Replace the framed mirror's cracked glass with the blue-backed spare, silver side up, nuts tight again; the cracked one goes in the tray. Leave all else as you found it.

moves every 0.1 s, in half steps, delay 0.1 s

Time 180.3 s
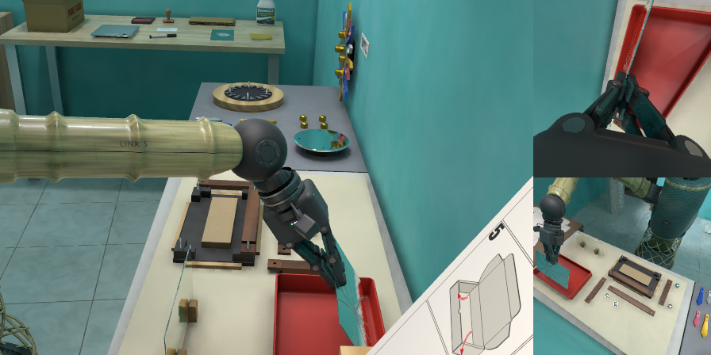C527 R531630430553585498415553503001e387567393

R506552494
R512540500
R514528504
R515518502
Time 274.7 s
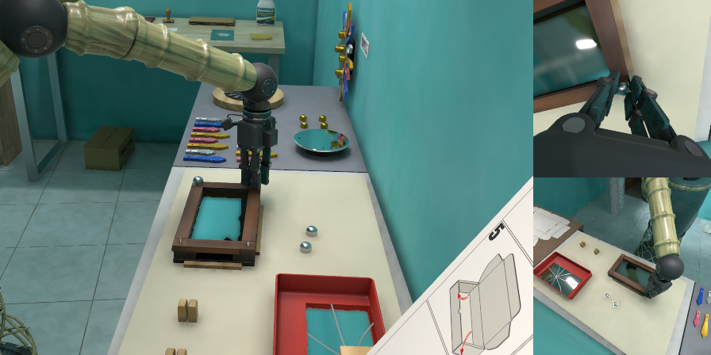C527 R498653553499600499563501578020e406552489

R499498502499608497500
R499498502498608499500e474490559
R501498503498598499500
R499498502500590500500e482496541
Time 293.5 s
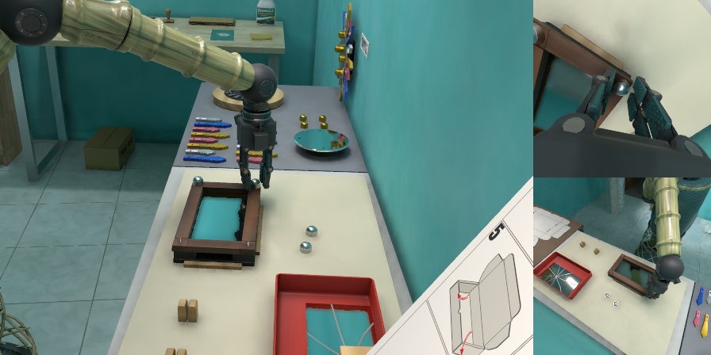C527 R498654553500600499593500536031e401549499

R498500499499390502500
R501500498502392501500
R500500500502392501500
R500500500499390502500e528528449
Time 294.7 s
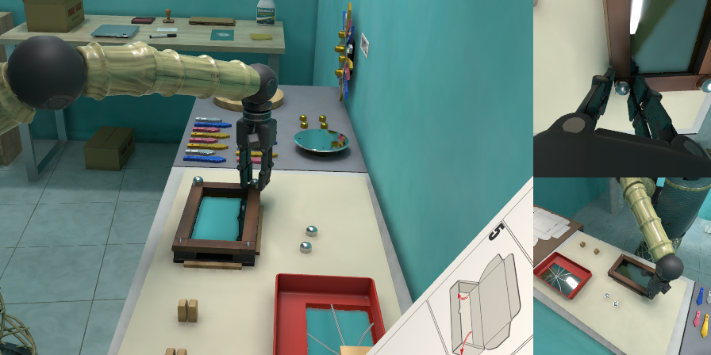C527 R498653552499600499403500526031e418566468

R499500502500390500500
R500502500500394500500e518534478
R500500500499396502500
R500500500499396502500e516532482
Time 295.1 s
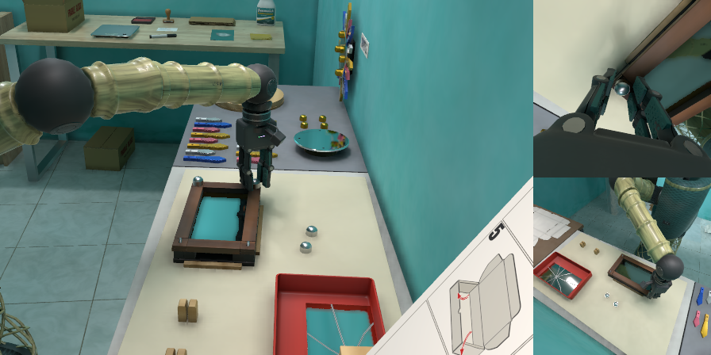C527 R498653553500600499416499446031e422574462

R500500500500396500500
R500500500500396500500
R497500501499396502500e513532487
R499500502501396503500
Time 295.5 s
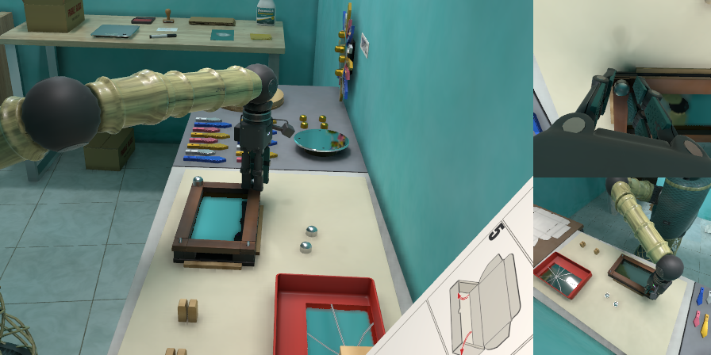C527 R498653553500600499480499402031e424580459

R501502498502396501500
R499500502500396500500e514542485
R498500503500396500500e528586477
R503502499500420500500e527590479
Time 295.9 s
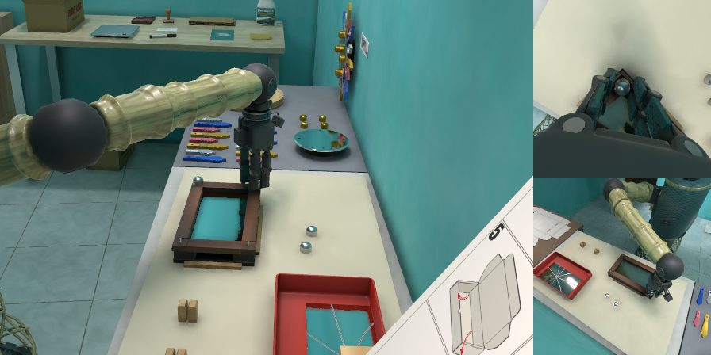C527 R498653553500600499548500412031e427588456

R502502497500462500500
R497498501500514500482e500492504
R496498502500566500500e486446512
R500500500500596500500
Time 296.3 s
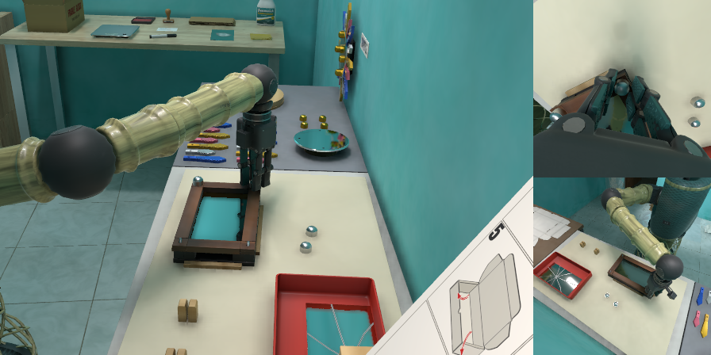C527 R498653553500600500567500425021e430598453

R500500500500604500500
R500500500498606499500e491470511
R500500500498606499500
R500500500500606500504e490474508
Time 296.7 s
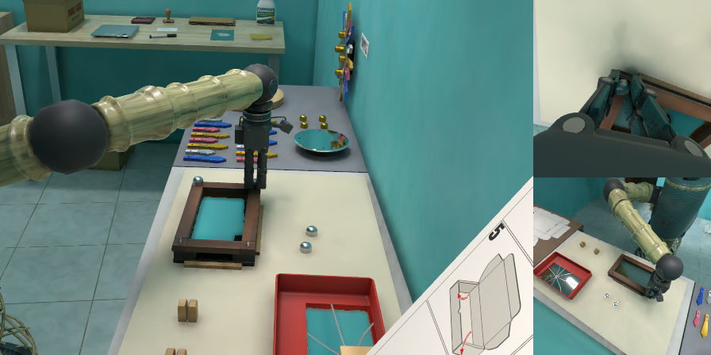C527 R498653553499600499493499400020e427588456

R500500500498604499500
R500500500498604499500e490472513
R500500500498602499500
R500500500500604500500e487472513
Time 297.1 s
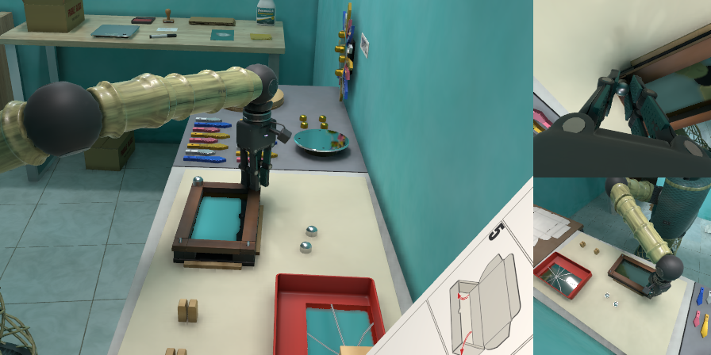C527 R498654553499600499425499434020e425582458

R500500500498606499500e486472515
R500500500498606499500
R500498500498604499500e487470518
R500498500498606499500
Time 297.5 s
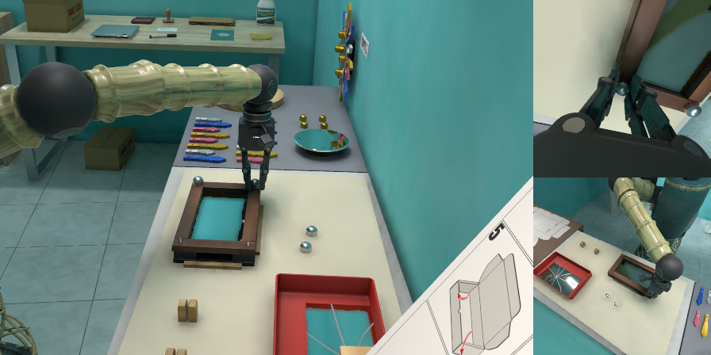C527 R498654553499600499400499508020e422575462

R500498500501608498500
R500498500499608497500e481468524
R500498500498610499500
R500498500500610500500
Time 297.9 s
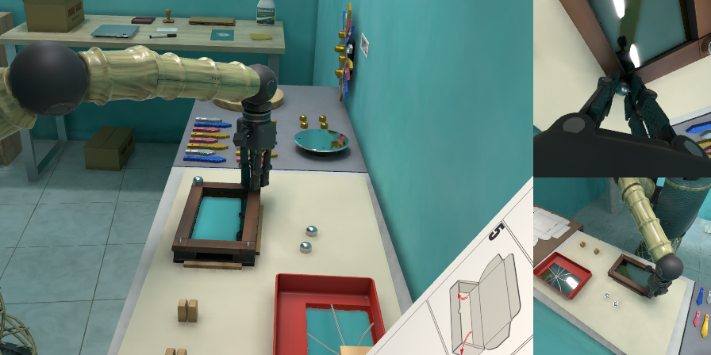C527 R498654553499600499438500578020e419568466

R500498500498610499500e480466532
R500498500498610499500
R500498500500610500500
R500498500498610499500e475470541
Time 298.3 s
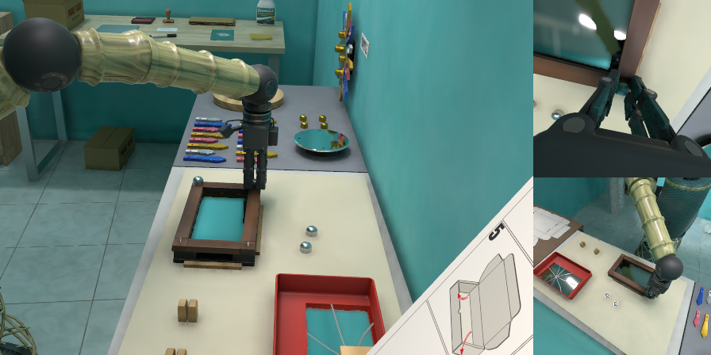C527 R498654553499600500516500599020e414561473

R499498502498610499500
R499498502498608499500e475474545
R500498500498586499500
R500498500499558497500
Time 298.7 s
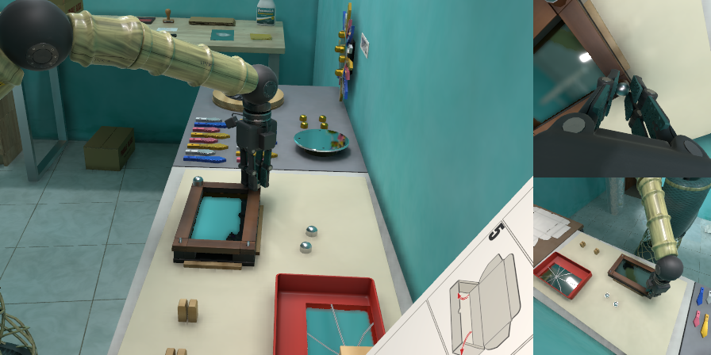C527 R498654553499600499578501563021e409555483

R500500500500492500490
hold
hold
hold
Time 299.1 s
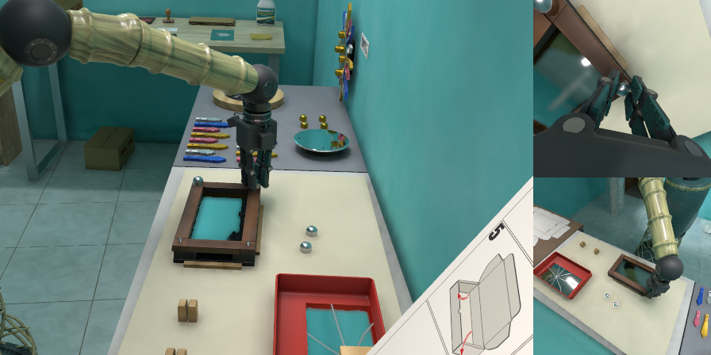C527 R498654553499600499584501555021e408554485

hold
R500500500500500500511
hold
hold
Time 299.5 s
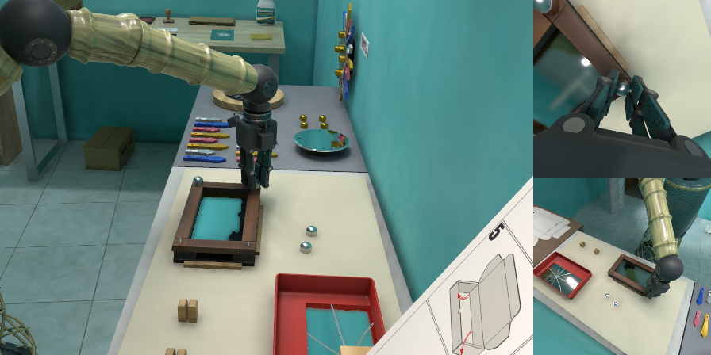C527 R498654553499600499584501554030e408554485

hold
R500498500500494500500
R500484500500464500500e506504478
R500466500500430500500e511508462
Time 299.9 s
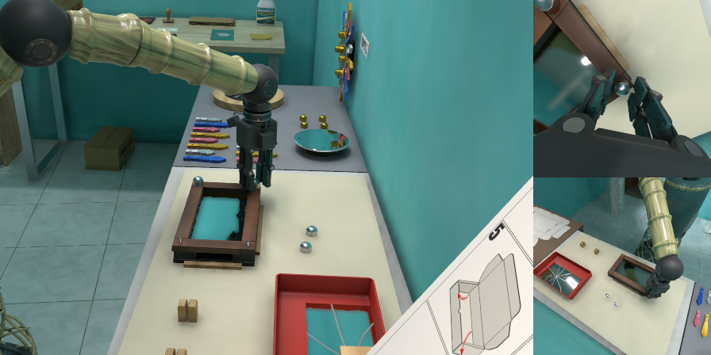C527 R498653553499600499581501559032e408554484

R498450499500416500500e508506460
R501444498500412500500e507506462
R514460485502410501500e515518460
R532486466502410501500e527534456
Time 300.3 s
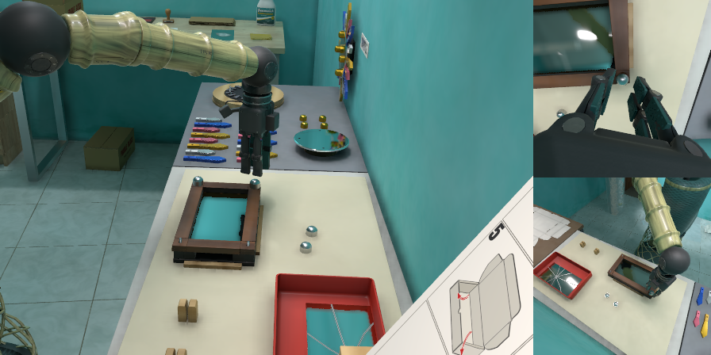C527 R499642552500600499529501596032e410555476

R551504447500410500500e533548452
R564502433500412500503e535554454
R570500428500414500500e534556460
R570500428500414500500e531554465
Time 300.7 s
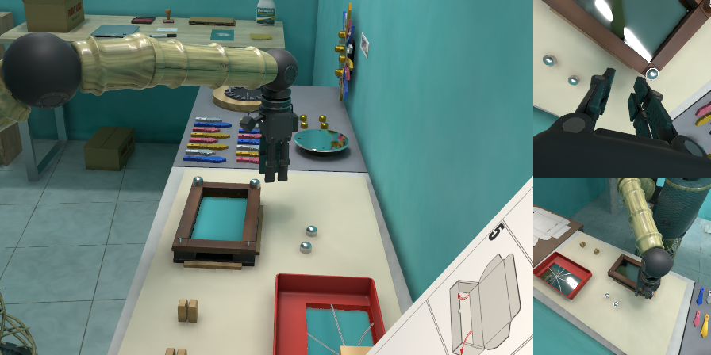C527 R509642542499600500470500595033e417565466

R568506431498414499500e528554473
R567508433499416497500e529560475
R557528441501418498500e528564477
R546556451498414499500e526564481
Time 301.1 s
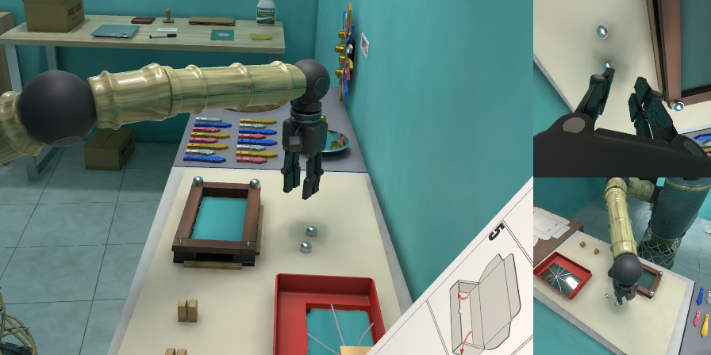C527 R525644524500600500414500551035e423578459

R530554469498436499500
R511526490499470497500
hold
hold
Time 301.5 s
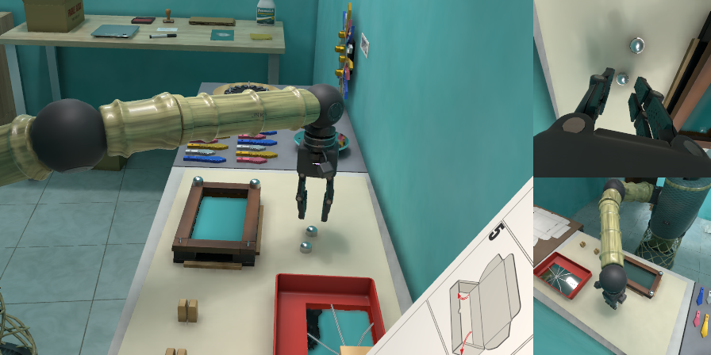C527 R531653519500600500401500516035e427588456

hold
hold
hold
hold
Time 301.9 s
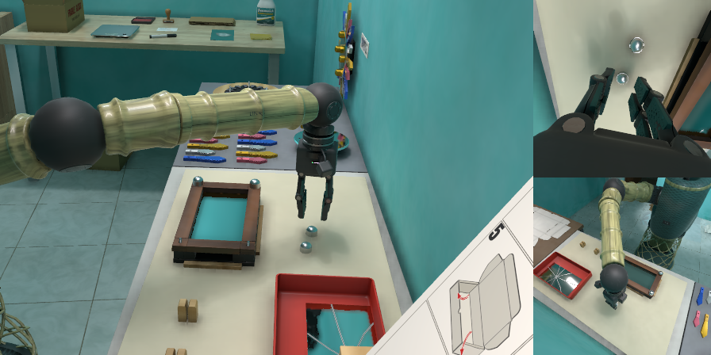C527 R531652519501600500401501516035e427587456

R502504501499494502500
R502520501499456502500
R501540503500422500500
R500546500500442500500
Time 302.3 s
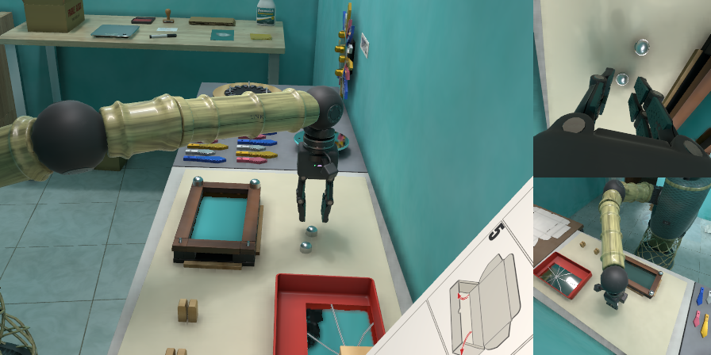C527 R531654519500600500400500502035e428589456

R500542500e506526490
R499530502
R500518500501500498480
R501508498
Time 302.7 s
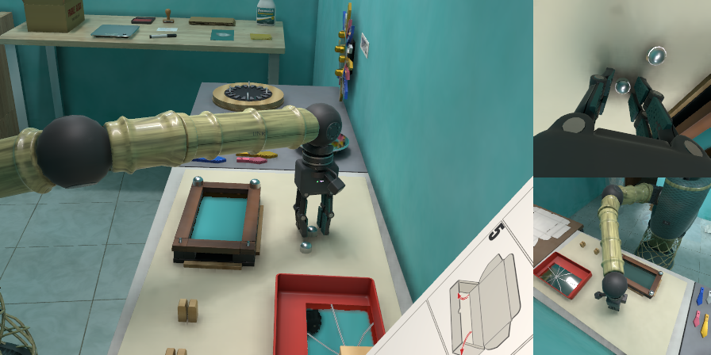C527 R531663519500600500403500476035e429594455

hold
hold
hold
hold
R499478502500472500500
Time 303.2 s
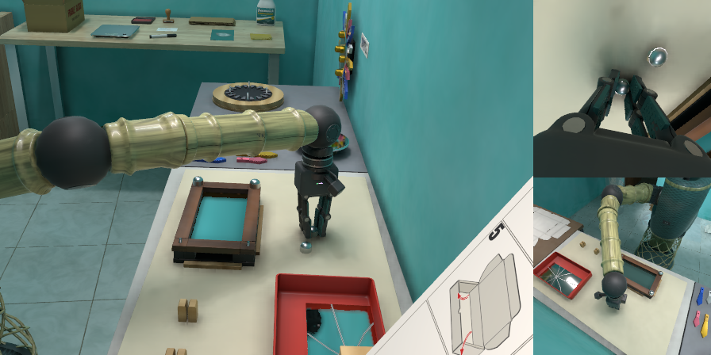C527 R531664519501600500403501476020e429594454

R497452498499444502500
R479430485498436499500
R459426471498434499500e477462442
R437434453500434500500e468464410
